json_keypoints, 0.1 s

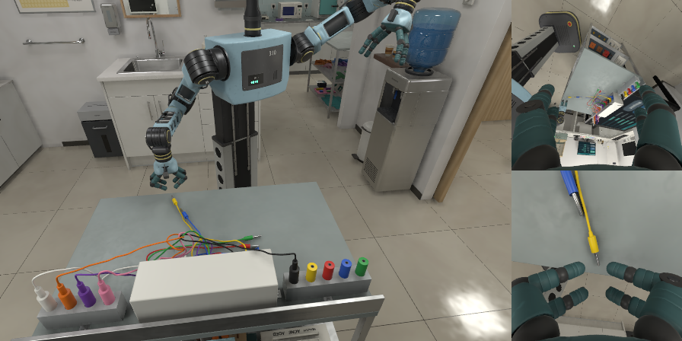R 101 -434 54, 0 0 -100, -33 -94 0, 24, tips 18 -21 111, 19 19 109, -19 19 109, -19 -19 109. L 452 228 506, -1 -41 -91, 100 -3 0, 112, tips 19 66 131, 19 -66 131, -19 -66 131, -19 66 131. Base. Camera 991 -685 734, -66 49 -57, 60 80 -1
{"right": {"points": [100.2, -434.7, 173.9, 107.8, -413.8, 54.0, 93.2, -454.9, 53.8], "thumb": [18.3, -20.9, 110.7], "index": [18.6, 18.9, 109.4], "middle": [-18.6, 18.9, 109.0], "ring": [-18.6, -18.8, 108.9]}, "left": {"points": [453.1, 277.0, 615.6, 517.5, 226.4, 505.9, 385.8, 230.2, 505.9], "thumb": [18.6, 66.1, 131.0], "index": [18.6, -66.1, 131.0], "middle": [-18.6, -66.1, 131.0], "ring": [-18.6, 66.1, 131.0]}, "base": [0.0, 0.0, 0.000]}

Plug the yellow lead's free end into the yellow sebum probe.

{"right": {"points": [123.6, -442.8, 182.9, 128.2, -422.7, 62.9, 119.4, -462.4, 62.8], "thumb": [18.3, -18.9, 109.4], "index": [18.6, 18.8, 109.4], "ring": [-18.6, -19.0, 109.0]}, "left": {"points": [453.2, 276.5, 615.5, 517.5, 226.0, 505.8, 385.9, 229.8, 505.8]}}
